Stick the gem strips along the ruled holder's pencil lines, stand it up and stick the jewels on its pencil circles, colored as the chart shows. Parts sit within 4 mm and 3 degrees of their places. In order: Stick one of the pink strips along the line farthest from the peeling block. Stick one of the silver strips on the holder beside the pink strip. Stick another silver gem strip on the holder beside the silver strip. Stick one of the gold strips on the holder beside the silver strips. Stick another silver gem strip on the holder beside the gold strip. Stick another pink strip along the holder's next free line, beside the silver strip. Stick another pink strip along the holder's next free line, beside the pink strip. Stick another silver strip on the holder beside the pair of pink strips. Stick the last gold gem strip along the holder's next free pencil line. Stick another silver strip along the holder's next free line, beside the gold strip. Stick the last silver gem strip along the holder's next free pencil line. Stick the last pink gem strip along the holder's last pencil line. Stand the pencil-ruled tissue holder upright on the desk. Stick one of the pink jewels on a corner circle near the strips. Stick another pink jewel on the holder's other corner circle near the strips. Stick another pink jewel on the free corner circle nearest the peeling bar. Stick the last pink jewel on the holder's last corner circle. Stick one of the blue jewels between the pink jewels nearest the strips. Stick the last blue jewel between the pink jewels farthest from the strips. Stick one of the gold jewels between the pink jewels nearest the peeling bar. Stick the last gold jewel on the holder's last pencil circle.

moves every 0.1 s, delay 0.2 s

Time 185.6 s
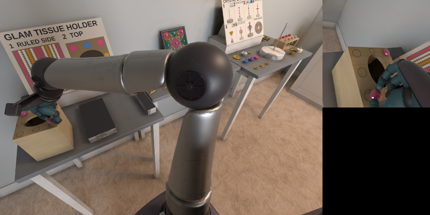C545 R404606335500600500406500534008t518530606i518563608m506544565r490543557l478541552e512535298

hold
hold
hold
R502499500
R503499501
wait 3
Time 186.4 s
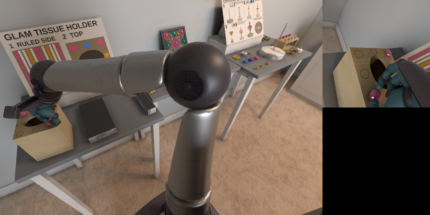C545 R403606334500600500406500534008t518530606i518563608m506544565r490543557l478541552e512535298

hold
R500501499
R500504499
R500505499
R501505499
R501504499
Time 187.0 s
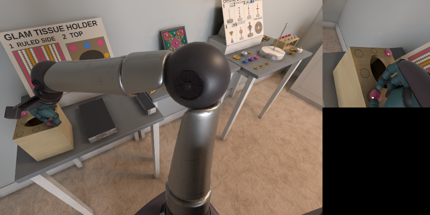C545 R403607334500600500406500534008t518530606i518563608m506544565r490543557l478541552e512535299

R501504499
R501503500
R501503500
hold
hold
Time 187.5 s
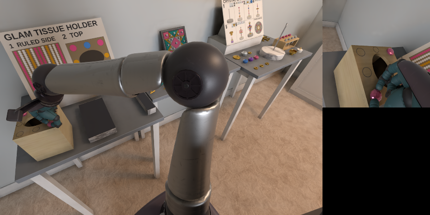C545 R403609334500600500406500534008t518530606i518563608m506544565r490543557l478541552e511535299

hold
R501500500t500502499i500498499
R501499500t500500501i500499500
Rt500498500i500502500
R501498500t500495501i500504500
R502496500e502500502
R502493500t500498500m500500502r500499502l500500501
R502490500m500499505l500499504
R502487500i499501500m500500506r500497504
